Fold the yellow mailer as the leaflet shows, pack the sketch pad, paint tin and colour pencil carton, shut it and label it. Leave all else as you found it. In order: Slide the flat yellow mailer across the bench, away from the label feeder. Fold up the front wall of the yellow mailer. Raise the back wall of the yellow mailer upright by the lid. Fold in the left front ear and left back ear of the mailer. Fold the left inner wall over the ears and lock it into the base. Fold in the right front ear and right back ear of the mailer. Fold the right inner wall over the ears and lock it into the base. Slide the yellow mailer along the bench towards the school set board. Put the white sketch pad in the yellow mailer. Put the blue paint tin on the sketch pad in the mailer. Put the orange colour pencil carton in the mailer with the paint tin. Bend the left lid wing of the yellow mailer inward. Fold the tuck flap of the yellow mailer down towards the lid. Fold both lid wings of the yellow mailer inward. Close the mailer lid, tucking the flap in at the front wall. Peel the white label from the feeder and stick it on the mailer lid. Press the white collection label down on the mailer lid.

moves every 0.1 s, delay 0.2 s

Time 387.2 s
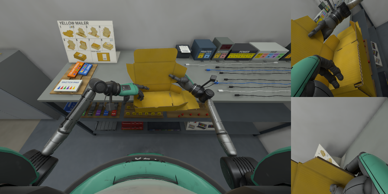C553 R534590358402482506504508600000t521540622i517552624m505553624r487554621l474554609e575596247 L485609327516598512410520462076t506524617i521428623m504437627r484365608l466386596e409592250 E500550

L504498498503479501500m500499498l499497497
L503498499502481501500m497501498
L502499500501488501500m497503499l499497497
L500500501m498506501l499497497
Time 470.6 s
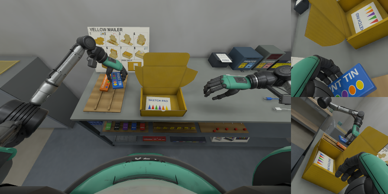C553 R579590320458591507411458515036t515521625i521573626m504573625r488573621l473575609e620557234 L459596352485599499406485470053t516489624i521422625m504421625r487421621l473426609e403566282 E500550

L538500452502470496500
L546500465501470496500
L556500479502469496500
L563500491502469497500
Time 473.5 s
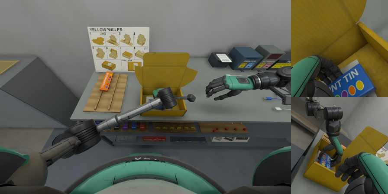C554 R580590319458591506410458515036t515521625i521573626m504573625r488573621l473575609e620557234 L522618328499600500498500400053t515489624i521422625m504421625r487421621l473426609e442588275 E500550

hold
Lt500489499i499505499m500503499r500501500
L500503499t500499500i500500501m500500501r500500501
Lt500501500i500499500m500499500r500499500l500499500
Lt500501500i500499500m500498500r500498500l500498500
Lt500502500i500498500m500498500r500497499l500497500
Lt500503500i500497500m500497500r500497500l500496500
Lt500508500i500491500m500489500r500491500l500488500
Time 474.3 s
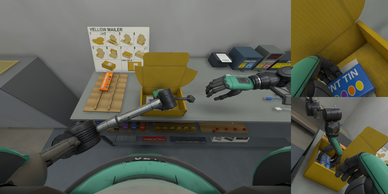C553 R580590319458591506410458515036t515521625i521573626m504573625r488573621l473575609e620557234 L522618328500600501498501400056t515491624i521420625m504420625r487420621l473425609e442588275 E500550

Lt501508500m500488500
Lt501508500m501489500l500493499
Lm501493500l500498500
Lt500500501l500498500
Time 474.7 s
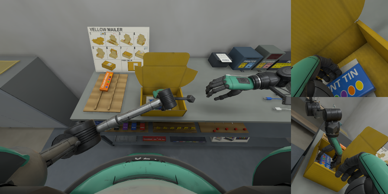C553 R580590319458591506410458515036t515521625i521573626m504573625r488573621l473575609e620557234 L522618328500600500498500400069t515497624i521412625m504412625r487412621l473413610e442588275 E500550

Lt500497500m500499500l500497499
L497488499499499500500t500496500i500502500m500501500
L492465498499498500500t500489500i500505500m500504500
L482450497500497500500t500483500i500508500m500506500
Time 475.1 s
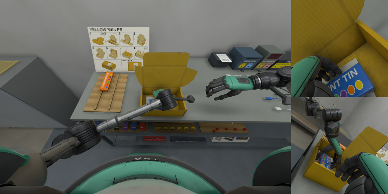C553 R580590320458591506410458515036t515521625i521573626m504573625r488573621l473575609e620557234 L522618328500600501498501400075t515500625i521411625m504408625r487410621l473411609e442588275 E500550

L469452498501495500500t500501500i500498500m500502501l499497499
L455465499501492501500e475496503
L443478501501489501500e465498497
L435489501501487501500i500498500e458500489
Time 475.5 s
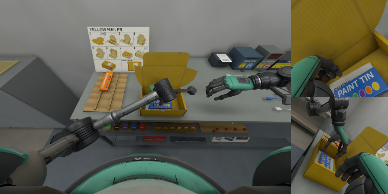C554 R580590319458591506411458515036t515521625i521573626m504573625r488573621l473575609e620557234 L516603327500600501502501400058t515487625i521416625m504412625r487410621l473411609e440586277 E500550

L432496499502487501500e454501482
L432499501502486501500e455499480
L435500505502484501500
L440501514502480502500
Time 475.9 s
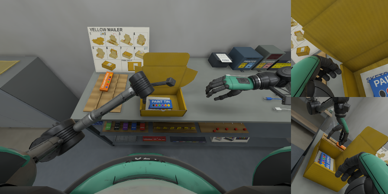C553 R580590319458591506411458515036t515521625i521573626m504573625r488573621l473575609e620557234 L491597327499600503519503402070t515496625i521411625m504411626r487410621l473411609e424586273 E500550

L446502524503476502500
L452504535504471502500
L457505543505468502500
L460504548505466502500e515493522
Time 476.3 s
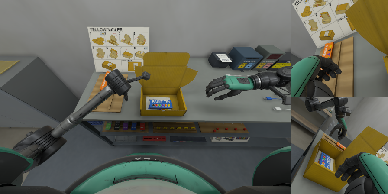C553 R580590320458591507411458515036t515521625i521573626m504573625r488573621l473575609e620557234 L467597333497600506544507410070t515496625i521411625m504411626r487410621l473411609e412585267 E500550

L461504550505465502500e519490526
L461505551505465502500e523488529
L462507550505465502500e527485530
L464510548505467502500
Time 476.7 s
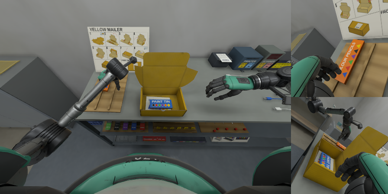C554 R580590319458591506410458515036t515521625i521573626m504573625r488573621l473575609e620557234 L450599351491599509579513440070t515496625i521411625m504411626r487410621l473411609e417583274 E500550

L466512545506470502500
L470513539505473502500
L481508525503483501500
L494502510502493501500
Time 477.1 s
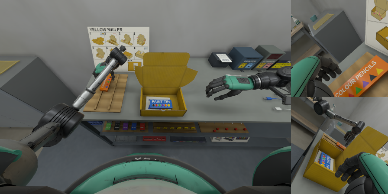C554 R580590319459591506410458515036t515521625i521573626m504573625r488573621l473575609e620557234 L435604370484598509597517481070t515496625i521411625m504411626r487410621l473411609e428576286 E500550

hold
hold
L500500500
L501505500t500499500i500502500r500502500l499500500
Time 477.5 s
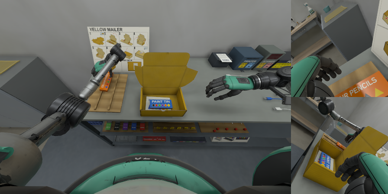C554 R580590319458591506410458515036t515521625i521573626m504573625r488573621l473575609e620557234 L431606376481598509598519497070t515496625i521411625m504411626r487410621l473411609e434571291 E500550

L504513499500501500500t500494500i500504500m500502499
L505518498t500499500i500501500m500501500
L503518499t500494500i500503500m500502500
L500515500t500501500i500499500m499500500l500498499
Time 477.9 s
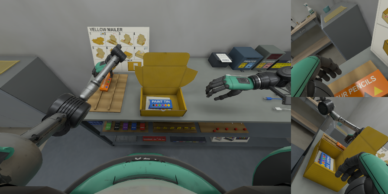C554 R580590319458591506410458515036t515521625i521573626m504573625r488573621l473575609e620557234 L431608376481598509598519496067t515494625i521413625m504412625r487412621l473412610e434571291 E500550

L498515501
L498515501
L498515501
L498511501m501500500l499496499
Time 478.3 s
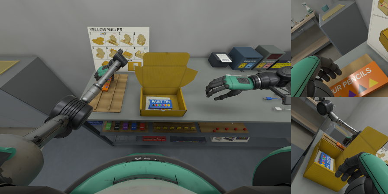C553 R580590319458591506410458515036t515521625i521573626m504573625r488573621l473575609e620557234 L432615376481598510598519496064t515492625i521413625m504413625r487412621l473414610e436573290 E500550

hold
hold
hold
L498502500t500498500i500503500m500503500r500503500l500502500
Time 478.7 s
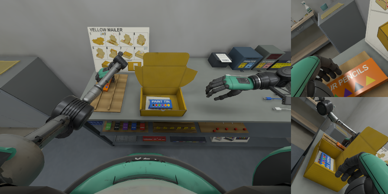C553 R580590320458591507411458515036t515521625i521573626m504573625r488573621l473575609e620557234 L431618377482598510598518496065t515493624i521413625m504412625r487412621l473411609e436573291 E500550

L499499499t501495500i500506500m500505500r500506500l500504500
Lm500505500l500504500
L499498500t500495500i500505500m500505500r500505500l500505500
Lt500496500i500505500m500505500r500505500l500505500
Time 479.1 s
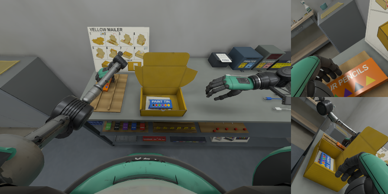C553 R580590319458591506411458515036t515521625i521573626m504573625r488573621l473575609e620557234 L431618377482598510598518496061t515492624i521416625m504415625r487415621l473413609e436573290 E500550

Lt500496500i500505500m500505500r500505500l500505500
Lt500496500i500505500m500505500r500505500l500504500
L500500500t500501500i500505500m500505500r500505500l500505500
Li500499500m500505500r500505500l500505500
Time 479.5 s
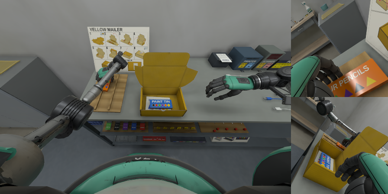C553 R580590319458591506410458515036t515521625i521573626m504573625r488573621l473575609e620557234 L431618377481598510598519496049t515486624i521422625m504421625r487422621l473419609e436573290 E500550

Lt500495500i500501500m499500500l499504500
Lt500488499i500503500r501500500
Lt501483498i500506499m500500499l500501500
L500496500t501486498i500506499m500502499r500501500
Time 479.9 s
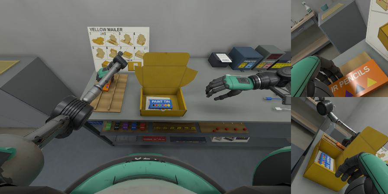C553 R580590319458591506410458515036t515521625i521573626m504573625r488573621l473575609e620557234 L431618377481598510598519496049t515488625i521424625m504425625r487426622l473425609e436573290 E500550

L500491500t500486498i500509499m500505499l500502500
L499480500
L501472497500502500500
L510462487499509500500e480505492
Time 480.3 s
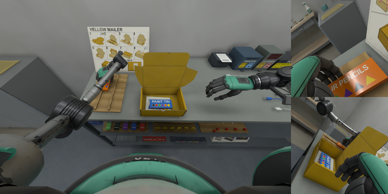C554 R580590319458591506410458515036t515521625i521573626m504573625r488573621l473575609e620557234 L431616377481598510598519496045t516484624i521424625m504424625r487424622l473427609e436573290 E500550

L520460474498517499500
L526465464497524498500
L529475461497527498500e483524472
L531486458497528498500e488525468
